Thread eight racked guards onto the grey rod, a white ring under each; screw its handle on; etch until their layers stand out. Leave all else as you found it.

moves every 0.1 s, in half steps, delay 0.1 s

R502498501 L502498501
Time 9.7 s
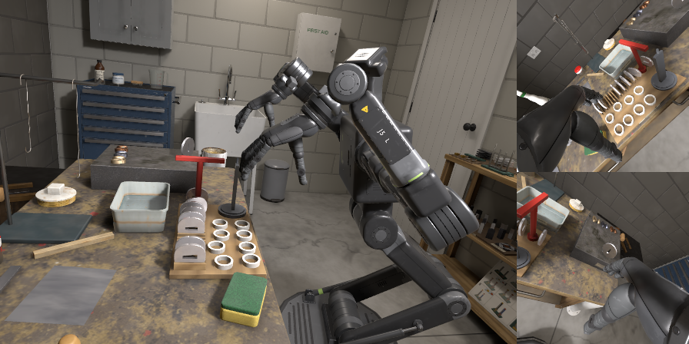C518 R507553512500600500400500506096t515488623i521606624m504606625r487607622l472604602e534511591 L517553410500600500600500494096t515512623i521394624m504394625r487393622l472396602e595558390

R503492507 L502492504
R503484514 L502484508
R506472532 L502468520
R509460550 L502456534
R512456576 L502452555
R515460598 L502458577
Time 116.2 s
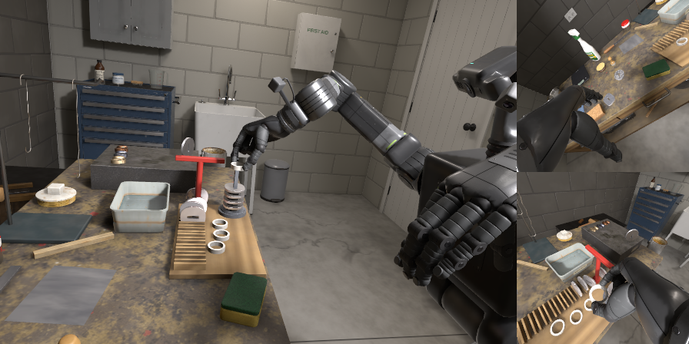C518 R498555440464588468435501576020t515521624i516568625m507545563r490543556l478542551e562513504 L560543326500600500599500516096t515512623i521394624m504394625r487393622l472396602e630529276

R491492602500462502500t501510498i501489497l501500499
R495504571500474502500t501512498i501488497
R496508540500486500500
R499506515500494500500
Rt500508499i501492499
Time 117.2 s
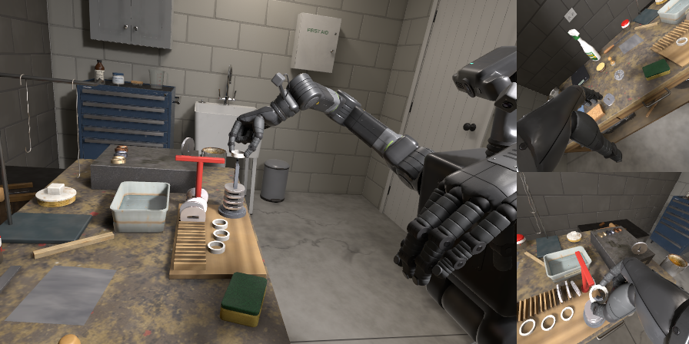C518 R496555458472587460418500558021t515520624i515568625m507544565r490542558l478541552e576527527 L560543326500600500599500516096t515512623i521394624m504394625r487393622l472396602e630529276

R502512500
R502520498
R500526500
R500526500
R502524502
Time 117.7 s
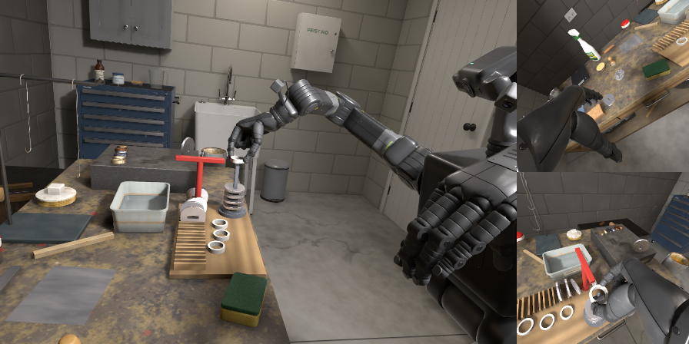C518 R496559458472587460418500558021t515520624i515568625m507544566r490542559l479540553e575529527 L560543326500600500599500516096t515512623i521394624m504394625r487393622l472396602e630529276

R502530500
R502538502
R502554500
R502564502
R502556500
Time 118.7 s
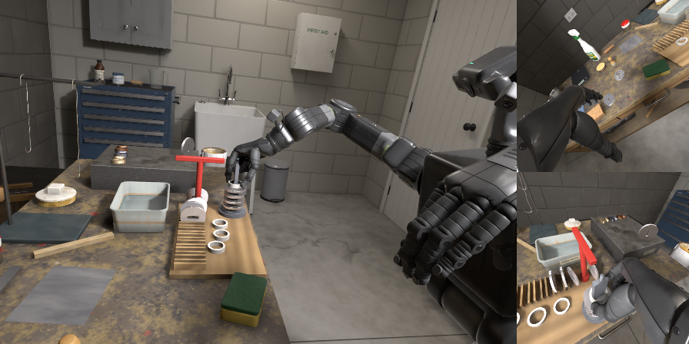C518 R496576458472587460418500558021t515520624i515568625m507544566r490542559l479540553e575535529 L560543326500600500599500516096t515512623i521394624m504394625r487393622l472396602e630529276

hold
Rt500503500i500497500
R502498502500504500500t500499500i500499500
R502500502500506500500i500501500
R502500500500506500500t500498500i500502500
R502500500500506500500t500498500i500503500
R502498500500506500500t500497500i500503500
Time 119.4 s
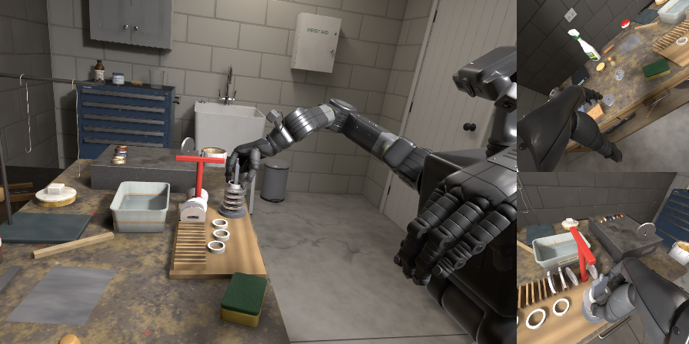C518 R496576458471587461420501560023t515519624i515569626m507544566r490542559l479540553e574534528 L560543326500600500599500516096t515512623i521394624m504394625r487393622l472396602e630529276

R504498499500506500500t500492500i500510500m500500503r500500502l500500502
R504496499t500488500i500515500m500499505r500498503
R502486500500504500500t500484500i500518500m500500506r500498504
R502472500t500487500i500514500m500500505r500498503l500500502
R502446500t500493500r500500502
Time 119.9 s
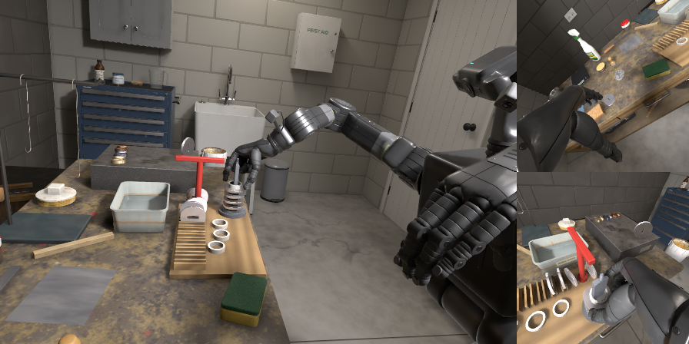C518 R496576458470587462423501563043t515506625i515586626m507543571r490540562l479540555e573534527 L560543326500600500599500516096t515512623i521394624m504394625r487393622l472396602e630529276

R502424500502498500500t500498500r500500502l500500502
R499412496506496499500l500500502
R496418489512490497500r500500502e493458477
R489438476522484495500e482452465
R485458467531476493500r500501501l501499502
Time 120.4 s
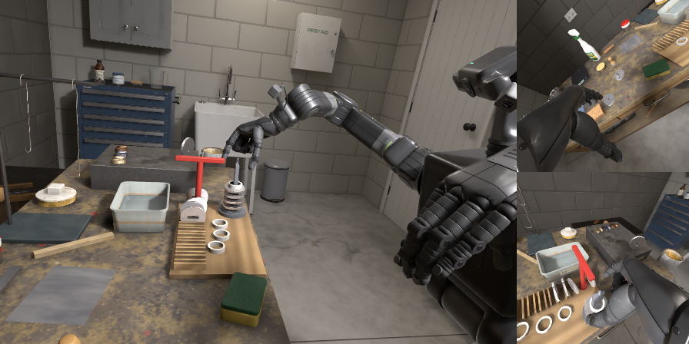C518 R496560457471589464421499562054t515499625i515593626m507544574r490539565l478540558e573527525 L560543326500600500599500516096t515512623i521394624m504394625r487393622l472396602e630529276

R480478457539472490500
R480486453541468489500l500499501
R479492451543466489500
R480494453543466489500
R477500452545466488500
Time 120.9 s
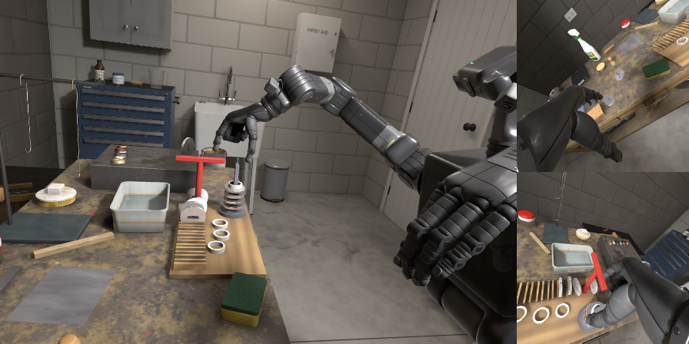C518 R492554448484598488409490539054t515499625i515593626m507544574r491540566l479539560e565517511 L560543326500600500599500516096t515512623i521394624m504394625r487393622l472396602e630529276

R475508452543466489500
R470528455543466489500
R462548459543466489500
R455568461543466489500
R451580462543466489500
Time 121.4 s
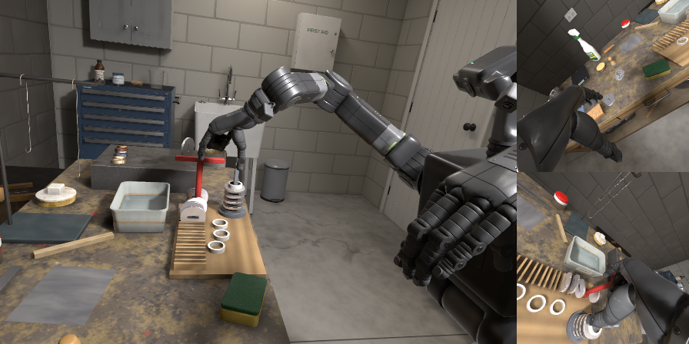C518 R485559438492597521401490508054t515499625i515593626m507544574r491540566l478539560e556514494 L560543326500600500599500516096t515512623i521394624m504394625r487393622l472396602e630529276

R456584467537468492500e460526429
R463582473531474493500
R476570483522482495500
R486562491514488497500
R495544497
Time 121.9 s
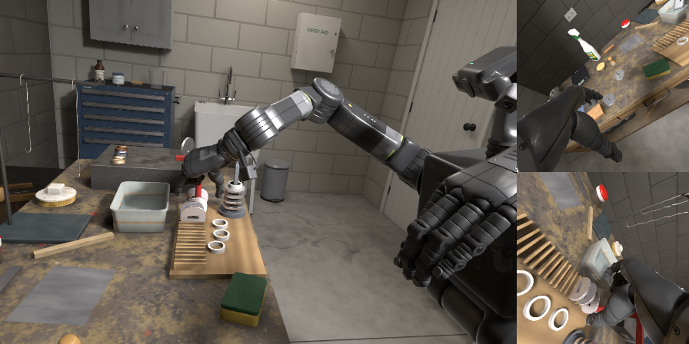C518 R475578431491588547401500483054t515499625i515593626m507544574r491540566l478539560e547520478 L560543326500600500599500516096t515512623i521394624m504394625r487393622l472396602e630529276

R500528502
hold
R500502502
R500498502
hold
hold
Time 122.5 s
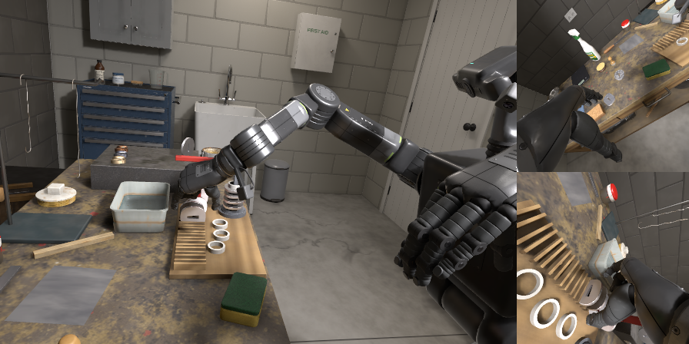C518 R474585430490587549402500480054t515499625i515593626m507544574r491540566l478539560e545523476 L560543326500600500599500516096t515512623i521394624m504394625r487393622l472396602e630529276

hold
hold
hold
R501498504
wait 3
R500510502t500502500
R500524502500502500500t500508500i500494500
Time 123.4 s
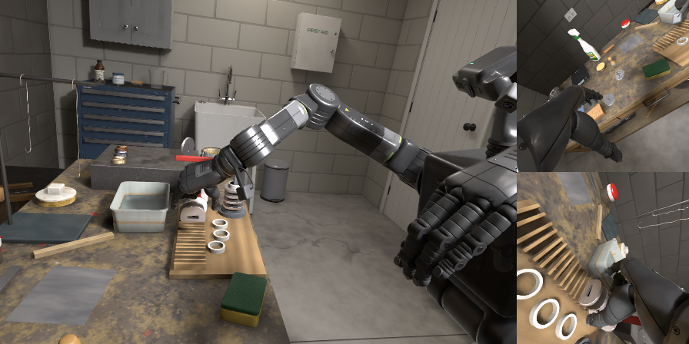C518 R474585430490587549402500480054t515499625i515593626m507544574r490540566l478539560e545523477 L560543326500600500599500516096t515512623i521394624m504394625r487393622l472396602e630529276

R498534502t500511500i500490500
R498532502500502500500t500511500
R500520502t500511500i500491500
Rt500510500i500491500
Rt500499500i500501500
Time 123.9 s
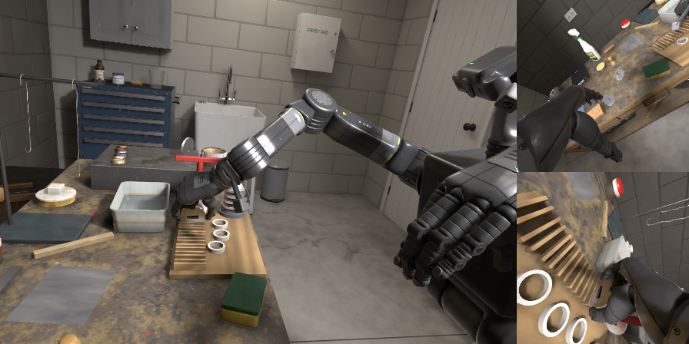C518 R474591430491587549402500482037t515511625i515583626m507544574r491540566l478539560e544527476 L560543326500600500599500516096t515512623i521394624m504394625r487393622l472396602e630529276

Rt501505499i501495499m500500499r500500499l501500499
R500500502t501512499i501488499m500500497r500500497l501500497
Rt501517498i501484498
Rm500500497r500500497l501500497
Rt502520498i502482498m500500497r499500497l501500497
Rm500500497
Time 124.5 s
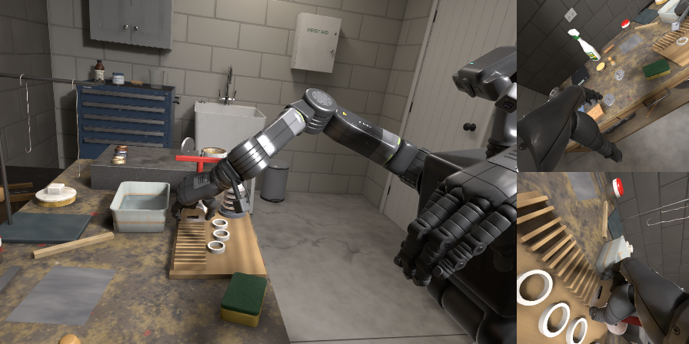C518 R474591430491587549402500482036t515512624i515581625m507544571r491540563l479539557e544527475 L560543326500600500599500516096t515512623i521394624m504394625r487393622l472396602e630529276

R500496502m500500497r500500497l500500498
R500492502t501519497m500500497r500501497l500500498
R500482502
R502460502498502502500m500500497r500501498l500501498
R505440505495504505500
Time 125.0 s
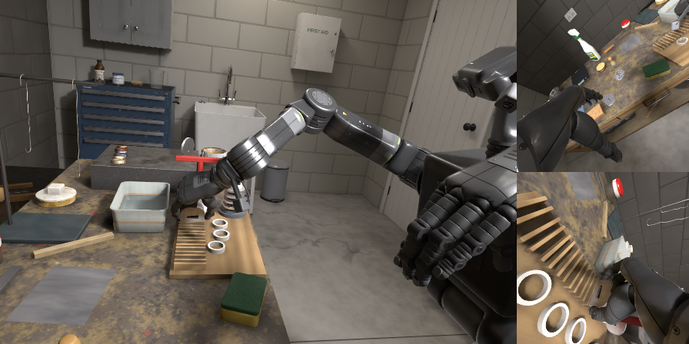C518 R473591430491587549402501481035t515513624i516582626m507544566r490541558l479539553e544526475 L560543326500600500599500516096t515512623i521394624m504394625r487393622l472396602e630529276

R512426510488510509500
R517426515481516514500m500501498r499501499l500501499
R523432520474524520500
R528444525466530524500
R530452526463534526500r500501499l500501499
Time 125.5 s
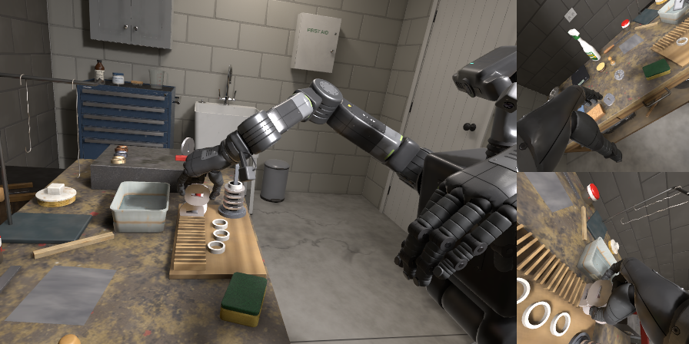C518 R475577432488590542401492489035t515513624i516582626m507544563r490542557l478540552e548520482 L560543326500600500599500516096t515512623i521394624m504394625r487393622l472396602e630529276

R533454528461534529500
R532454526461534529500
R532456526461532527500
R532456526463532526500
R532456526461534527500
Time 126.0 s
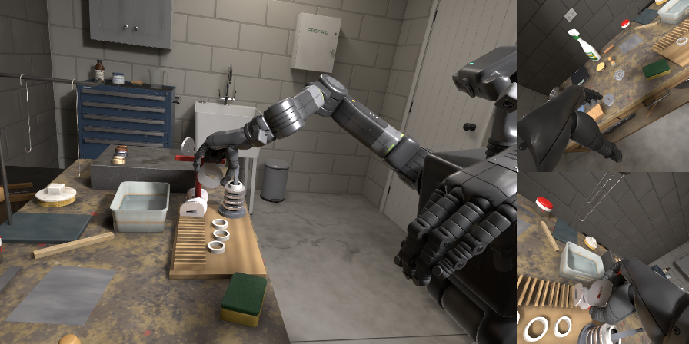C518 R482565437474595514408471525036t515513624i516582626m507545562r490543556l478542551e554517495 L560543326500600500599500516096t515512623i521394624m504394625r487393622l472396602e630529276

R532456526461534527500
R532460526463534526500e523494530
R532466526463534528500
R531474528463534528500
R529486531461532527500
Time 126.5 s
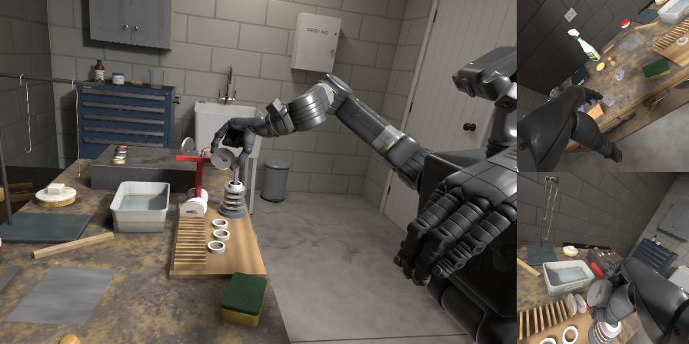C518 R489555442454588494427466559036t515513624i516582626m507545562r490543556l478542551e560516504 L560543326500600500599500516096t515512623i521394624m504394625r487393622l472396602e630529276

R526496535461532527500
R525504540461534527500
R525506540463534528500
R525508538463534528500
R522510536463532528500t503518498
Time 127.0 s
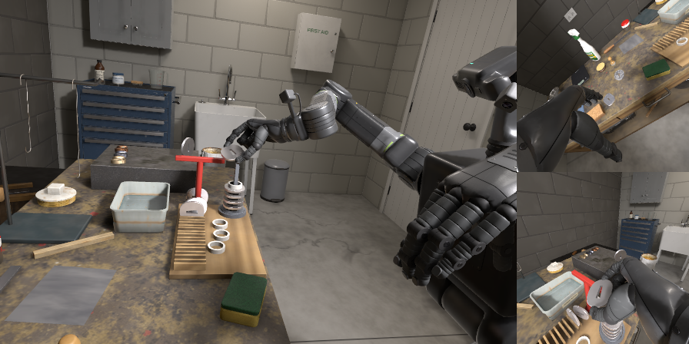C518 R494554450432572483454477586036t515513624i516582626m507545562r490543556l478542551e562521511 L560543326500600500599500516096t515512623i521394624m504394625r487393622l472396602e630529276

R519512531464530524500
R516514525468526521500
R511512514477520515500e496506501
R508510507486512511500e499492494
R505504503495506505500e499492494
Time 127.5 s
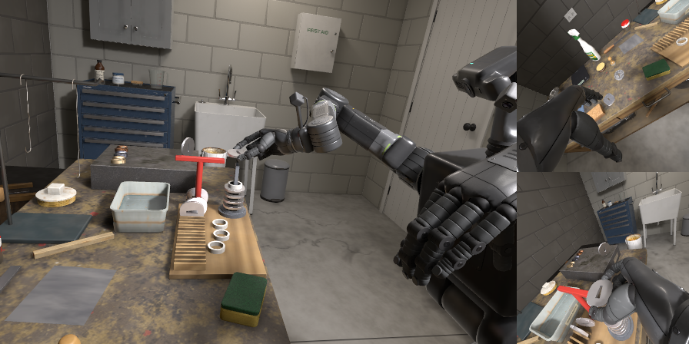C518 R497556457417553483477495597036t516512624i515582626m507545562r490543556l478542551e562526514 L560543326500600500599500516096t515512623i521394624m504394625r487393622l472396602e630529276

hold
hold
hold
R502500500500502498500e498492492
R502502498500504498500e497484484
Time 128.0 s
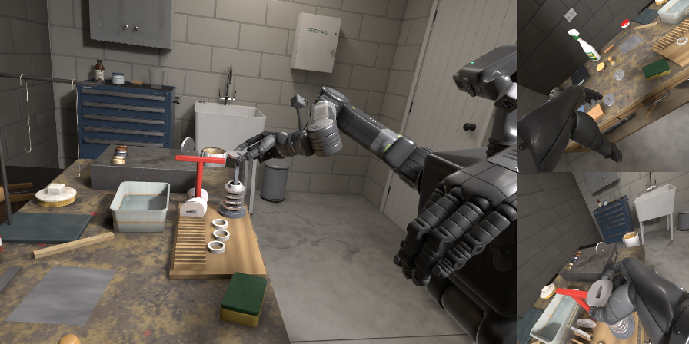C518 R497558457415550485481498598036t516512624i515582626m507545562r490543556l478542551e562525513 L560543326500600500599500516096t515512623i521394624m504394625r487393622l472396602e630529276

R501508496500506498500e491486479
R502516498e494486483
R502518498e494496489
R502514502500502500500
R502508502
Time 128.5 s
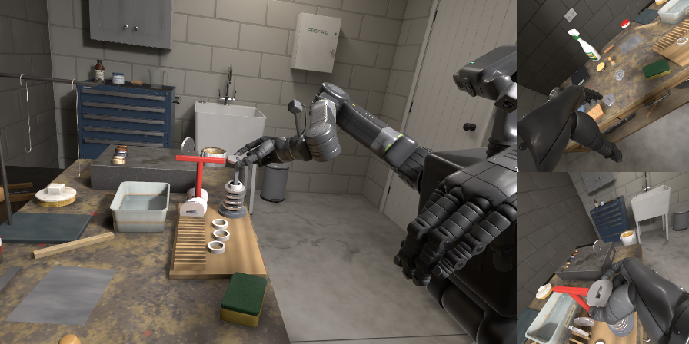C518 R497561457415551487484498599036t516512624i515582626m507545562r490543556l478542551e560522510 L560543326500600500599500516096t515512623i521394624m504394625r487393622l472396602e630529276

R502502502
Rt500518497
hold
hold
hold
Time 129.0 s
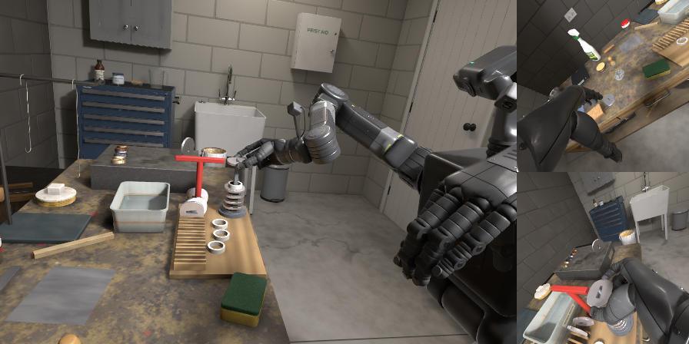C518 R497562457415551488485498599036t515513624i515582626m507545562r490543556l478542551e560523509 L560543326500600500599500516096t515512623i521394624m504394625r487393622l472396602e630529276

R502500502
R502502502
R503504503t503518498
R501504504
R502504502
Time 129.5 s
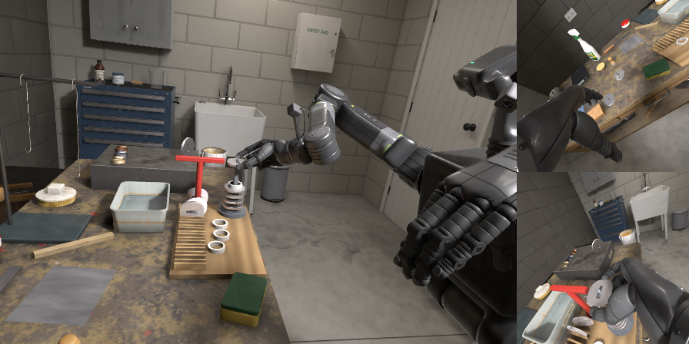C518 R497563457415551488485498599036t515513624i515582626m507545562r490543556l478542551e560523509 L560543326500600500599500516096t515512623i521394624m504394625r487393622l472396602e630529276

hold
R504502499
R504502499
R502504500
R502504502
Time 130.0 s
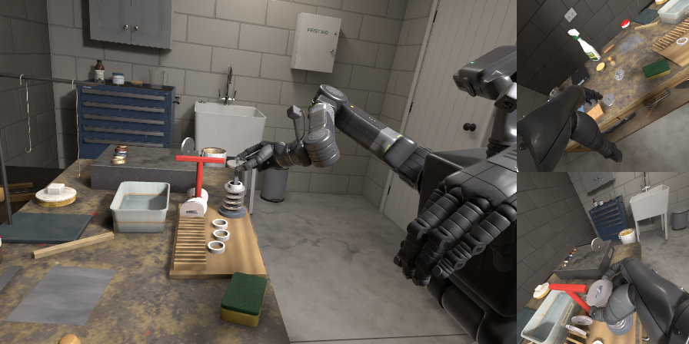C518 R497564457415551488485498599036t516513624i515582626m507545562r490543556l478542551e559524509 L560543326500600500599500516096t515512623i521394624m504394625r487393622l472396602e630529276

hold
hold
hold
R502510502
R502526502
R502546502
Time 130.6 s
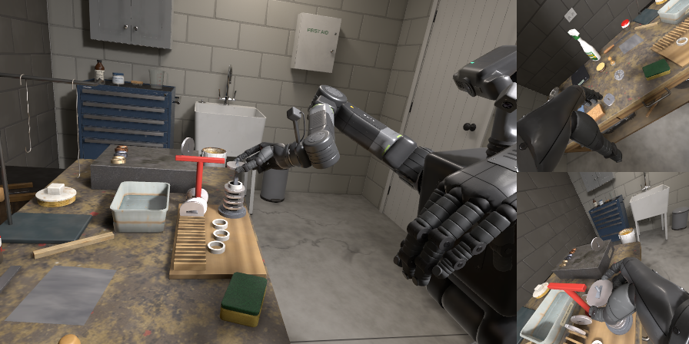C518 R497565457415551488485498599036t516512624i515582626m507545562r490543556l478542551e559525509 L560543326500600500599500516096t515512623i521394624m504394625r487393622l472396602e630529276

R500552502
R502544502
R502526502t500518498
R502508500
hold
